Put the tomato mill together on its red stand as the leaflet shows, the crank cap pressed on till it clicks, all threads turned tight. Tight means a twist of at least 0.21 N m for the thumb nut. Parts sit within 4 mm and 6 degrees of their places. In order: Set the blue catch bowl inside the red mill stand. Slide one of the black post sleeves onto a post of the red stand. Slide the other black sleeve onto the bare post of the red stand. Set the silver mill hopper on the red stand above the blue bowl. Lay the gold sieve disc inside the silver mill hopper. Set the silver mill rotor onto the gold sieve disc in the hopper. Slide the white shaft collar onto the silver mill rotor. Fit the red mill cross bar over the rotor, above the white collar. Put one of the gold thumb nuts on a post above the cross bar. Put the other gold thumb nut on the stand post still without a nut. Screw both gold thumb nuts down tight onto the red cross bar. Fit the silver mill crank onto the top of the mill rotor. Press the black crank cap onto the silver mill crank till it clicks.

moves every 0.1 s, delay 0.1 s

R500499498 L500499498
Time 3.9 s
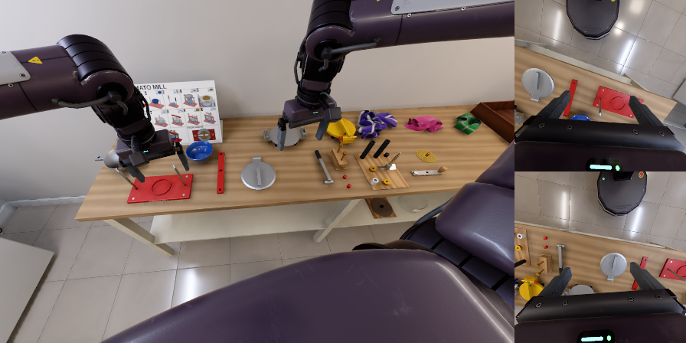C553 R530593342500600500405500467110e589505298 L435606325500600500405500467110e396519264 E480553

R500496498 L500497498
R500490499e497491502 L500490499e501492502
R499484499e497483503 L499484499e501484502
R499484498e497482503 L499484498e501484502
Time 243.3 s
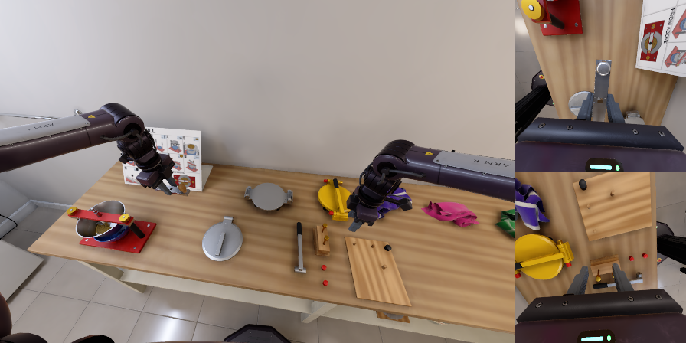C545 R581643328500600499470499405044e614542273 L422631356511599506529491595024e385540282 E504545

B492518534
L503498498 B495513524
B497508514
hold
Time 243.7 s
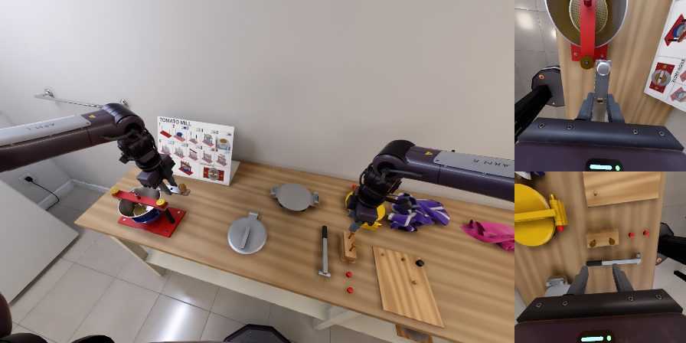C545 R581643329500600499470500405044e616542272 L423631356511599506529491595024e388540285 E504545

hold
hold
hold
hold
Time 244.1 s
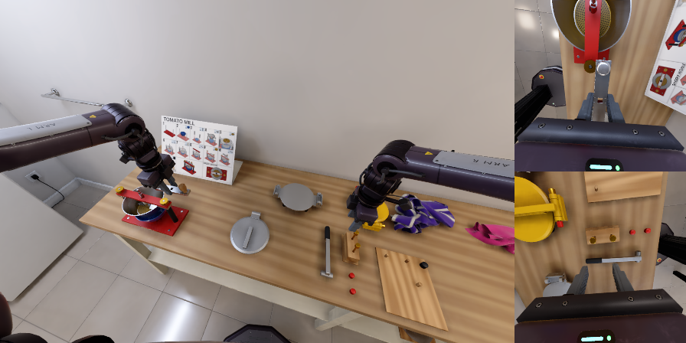C545 R580644328500600499470499405044e614542271 L422631356511599505529492595024e387540285 E504545

L489496499
L478493501
L467490504
L459490505
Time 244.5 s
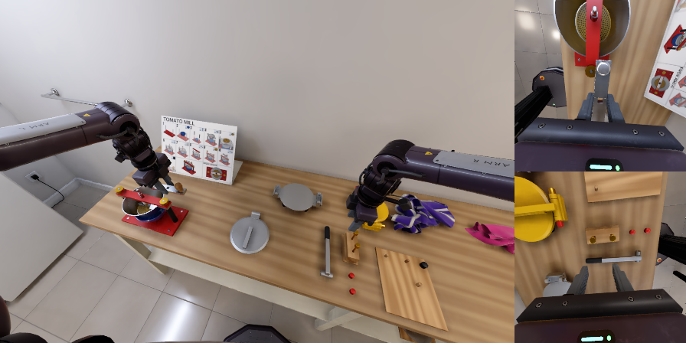C545 R580643328500600499470499404044e615542271 L416629356511599506529491595024e386540283 E504545

L454496505500499500500
L452503505
L456509505
L463513504
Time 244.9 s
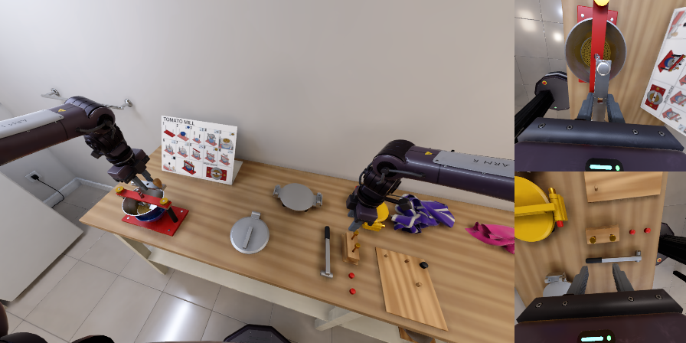C545 R580643329500600499470499405044e615542271 L395629360512599506528491596024e385542283 E504545

L473512503
L483507501
L493502499
L499499498501499501500
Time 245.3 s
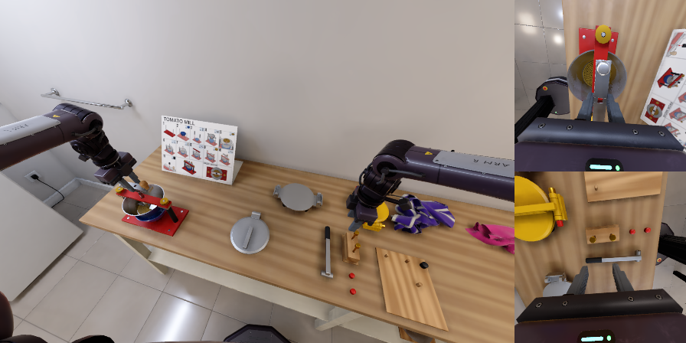C545 R581643328500600499470499404044e615542271 L385634361511599505528492596024e387544285 E504545

hold
L501498498500500500500
hold
hold
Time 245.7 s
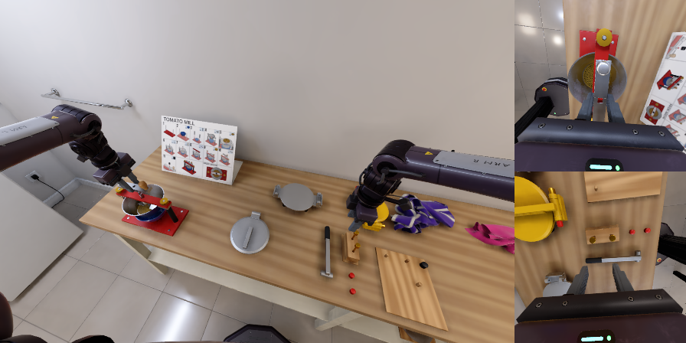C545 R580643328500600499470499405044e615542271 L384633361511599506527491596024e386544285 E504545

hold
hold
L502498498
L503498498
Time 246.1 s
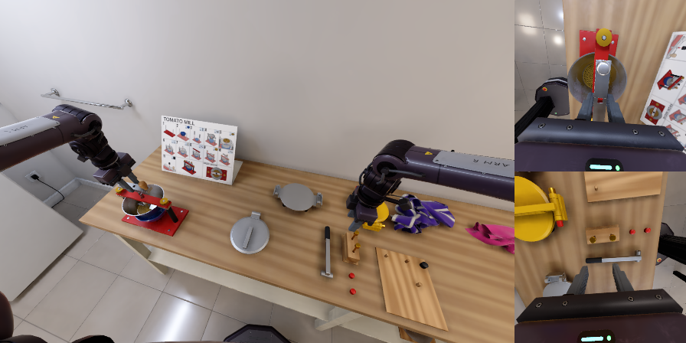C545 R580643328500600499470499404044e615542271 L385634361511599506527491596024e386544285 E504545

L503498498
hold
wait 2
L501501499
L501503499500501501500
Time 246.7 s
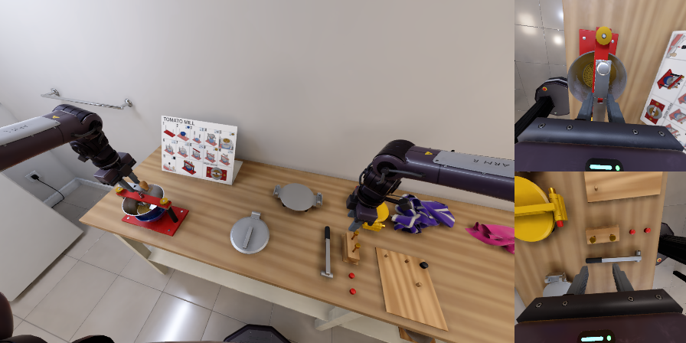C545 R580643328500600499470499405044e615542271 L385634361511599506527491596024e386544285 E504545

L501504499
L500504499500501500500
L500504499
L501504498
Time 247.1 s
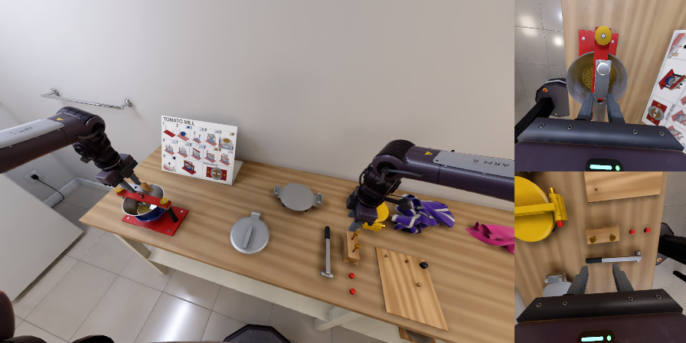C545 R580643328500600499470499405044e615542271 L385636362510599506529492595024e387545286 E504545

L501504498
L500504497
L500504497
L500504498
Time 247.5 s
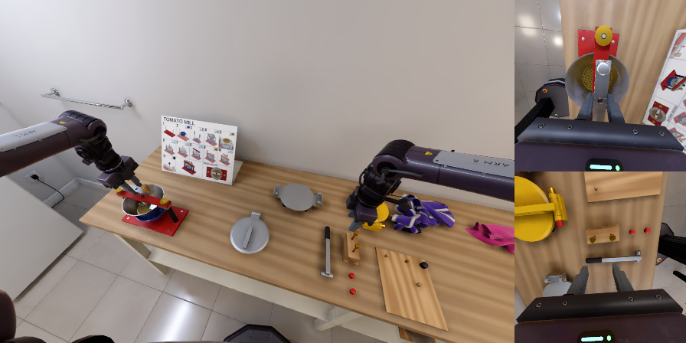C545 R580643328500600499470499404044e615542271 L385638361510599506529492595024e387546286 E504545

L500504498
L501503499499500502500
L502502499498500505500
L503502499497500507500
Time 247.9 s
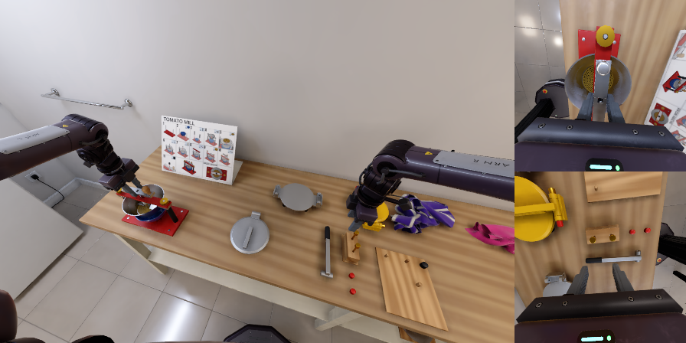C545 R581643328500600499470499405044e615542271 L385641361508600504529493595024e388546287 E504545

L502503499496500507500
L502502499497500505500
hold
L501500498500500501500
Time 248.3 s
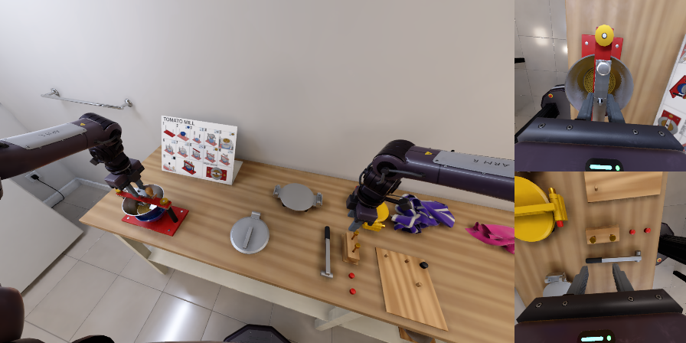C545 R580644328500600499470499405044e615542271 L385642362500600500529500596024e391546291 E504545

L500500498
hold
R501500499500500500492 L501500498500500500512
hold
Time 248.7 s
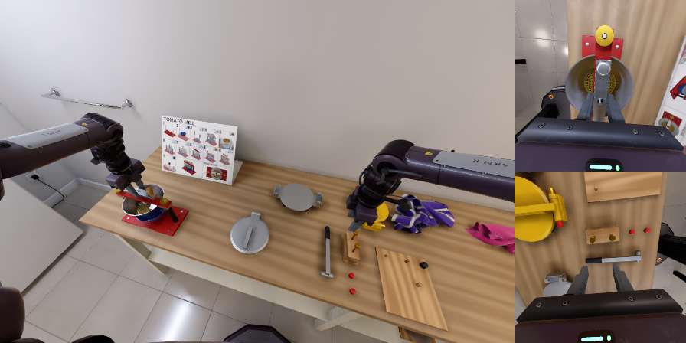C545 R580643329500600499470499405044e615542271 L385642362499600500529500596024e392546291 E504545

hold
hold
hold
hold
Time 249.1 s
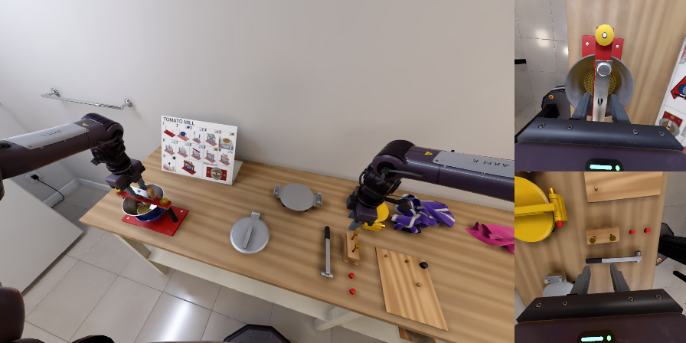C545 R581644328500600499470499404036e615542271 L385642362499600500529500596036e392546291 E504545

R504500498 L501494498
R512504495 L501484498
R522509492 L502474497
R533514489e513514484 L504466494500500499500
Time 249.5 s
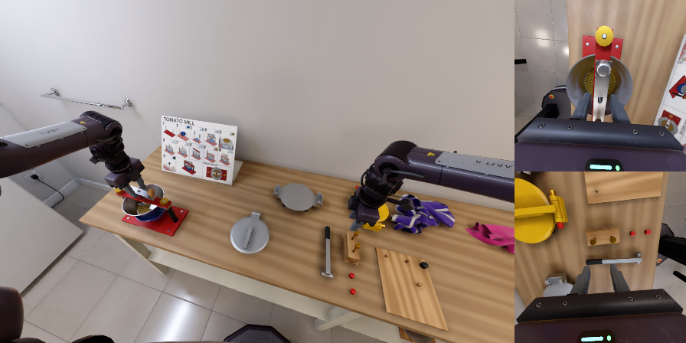C545 R584645327500600499470499404036e617543268 L385638361499600500529500596036e391544289 E504545

R540516487 L506465493
R544518486e512516482 L506472493
R545518486e510515483 L505482495
R545519486 L502492497
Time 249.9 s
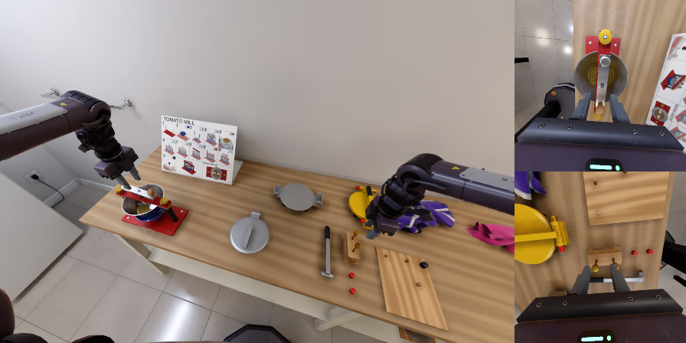C545 R601652322500600499470499404036e623550259 L387625360500600500529500596036e388539287 E504545

R544519487501499500500e507512485
R544518487e506511487
R545518485e504509490
R545517486
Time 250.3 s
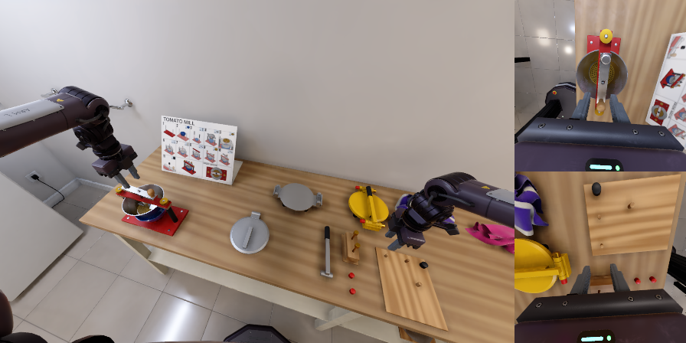C545 R621661316500600500471500404036e626554251 L387624359500600500529500596036e389539286 E504545

R545517486
R545516486
R544516486
R539513488
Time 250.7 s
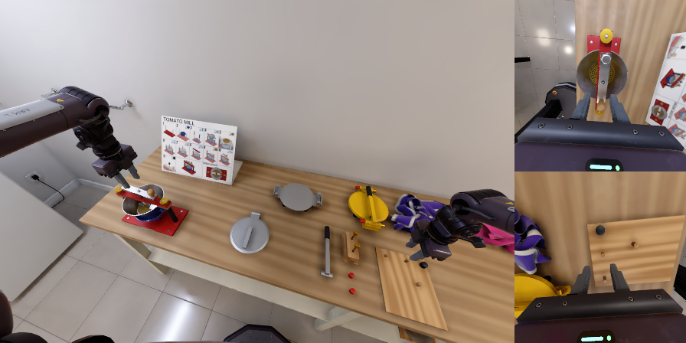C545 R641669310499600500471500404036e626557250 L387624360500600500529500596036e388539287 E504545

R532510490
R523507492
R514504495
R506501497
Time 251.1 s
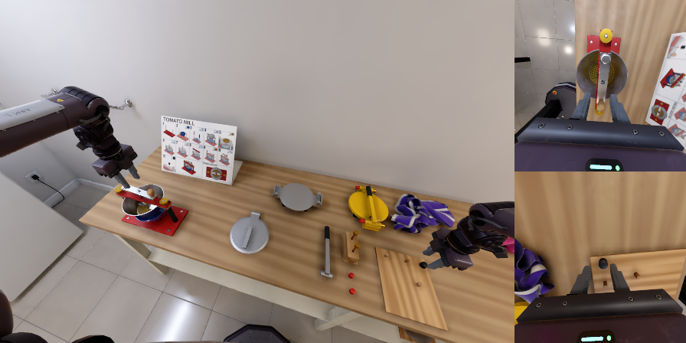C545 R654674307499600500471500404036e625560252 L387624359500600500529500596036e388539287 E504545

hold
hold
hold
hold
hold
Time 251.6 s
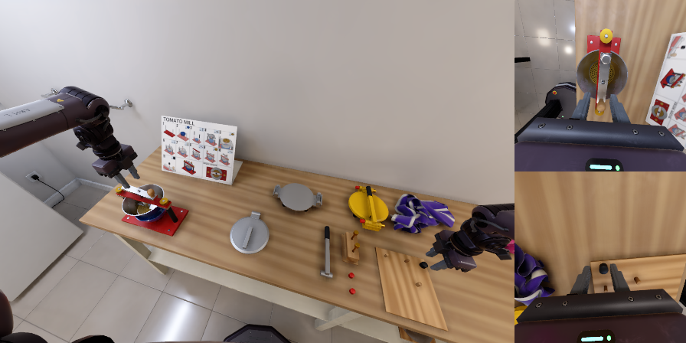C545 R655674306500600500471500404036e626560252 L387624359500600500529500596036e388539287 E504545

L498500499
hold
hold
hold
R493499498
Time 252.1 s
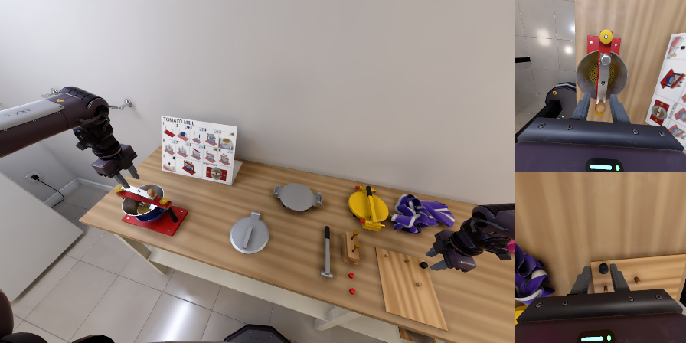C545 R655674306500600500471500404036e626560252 L387624360500600500529500596036e389539287 E504545

R488499497500499499500
R491499497
R496499498
hold
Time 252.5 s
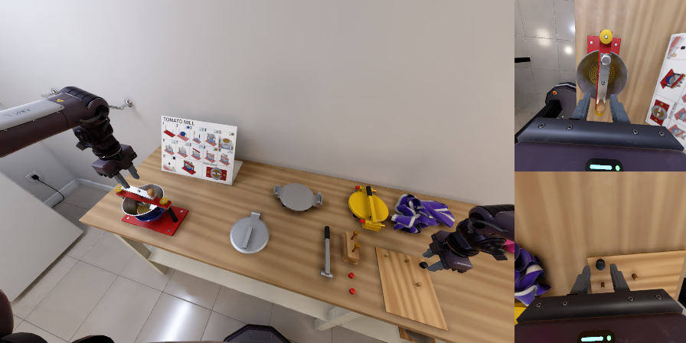C545 R652674306501600500472500404036e626559250 L387624360500600500529500596036e389539287 E504545

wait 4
R500499498
hold
hold
hold
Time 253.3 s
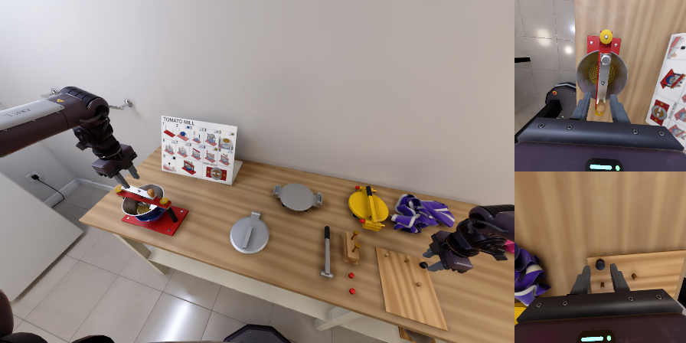C545 R652674306501600500472500404036e626559250 L387624360500600500529500596036e389539287 E504545

R499507499
R499515499501501501500
R499516499
R500512499500500500500
